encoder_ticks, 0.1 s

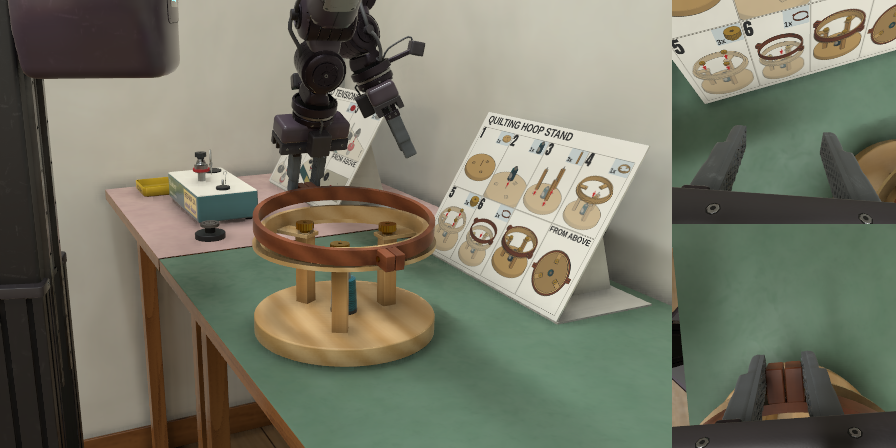R joints 96 7 -117 109 -44 0 -98, 322 100 189, -10 32 -94, 96 29 0, 27. L joints 102 50 -118 116 -55 -23 -34, 509 185 234, 43 -4 -90, -9 -100 0, 60. Torso joints 882. Base. Camera 218 -1120 471, 12 95 -27, 99 -13 0
3141,2133,722,3283,1545,2052,929,27,3209,2615,702,3370,1419,1785,1664,60,882,0,0,2048

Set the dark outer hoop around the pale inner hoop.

3138,2117,721,3270,1538,2055,935,14,3210,2617,702,3371,1419,1785,1663,60,882,0,0,2048
